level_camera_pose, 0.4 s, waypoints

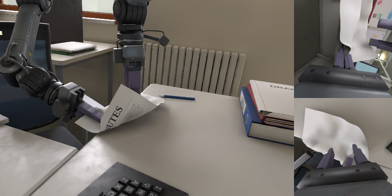R -26 204 579, 8 100 -6, 27 -8 -96, 59. L -110 281 536, 89 36 -28, 34 -93 -11, 6. Base. Camera 291, 3 36 93, 100 -7 0
R493551395508600494527492404059 L472570384589536472534407489006 B500500500

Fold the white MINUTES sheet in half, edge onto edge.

R492561388500600500545500411059 L473570384589536472534407489004
